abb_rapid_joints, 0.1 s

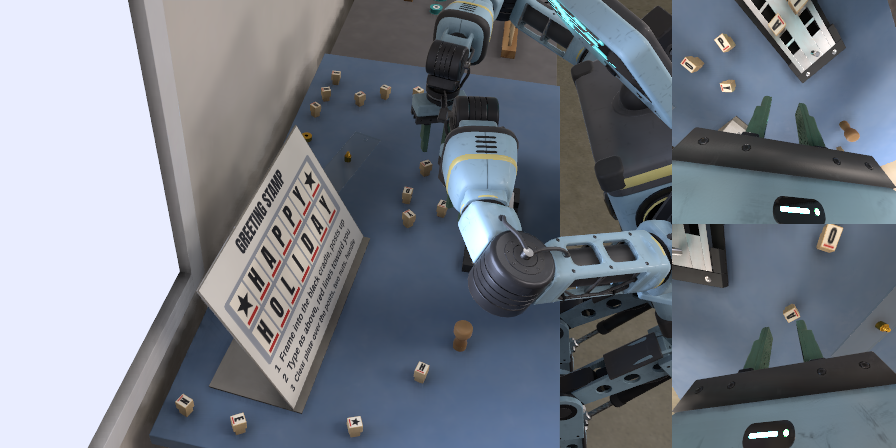R joints 137 42 -100 115 -79 86 -35, 458 -172 82, 0 1 -100, 96 28 0, 35. L joints 131 30 -82 115 104 -98 -65, 419 91 135, -1 0 -100, -47 88 0, 35. Torso joints 346. Base. Camera 563 1089 1033, 6 -72 -69, -99 -10 2
T_ROB_R: MoveAbsJ [137.0,42.4,-99.6,115.2,-79.1,85.8,-34.6], vmax, fine, tool0;
T_ROB_R: g_MoveTo 34.9;
T_ROB_L: MoveAbsJ [130.9,29.9,-81.7,114.9,103.5,-98.1,-65.4], vmax, fine, tool0;
T_ROB_L: g_MoveTo 34.9;
Set_torso [346.4];
Set_base [0.0,0.0,0.0];

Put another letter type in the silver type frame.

T_ROB_R: MoveAbsJ [135.9,47.0,-99.7,107.7,-80.1,87.6,-52.4], vmax, fine, tool0;
T_ROB_L: MoveAbsJ [130.3,19.6,-81.4,107.6,101.5,-98.3,-85.3], vmax, fine, tool0;
T_ROB_L: g_MoveTo 35.4;
Set_base [0.0,0.1,0.0];
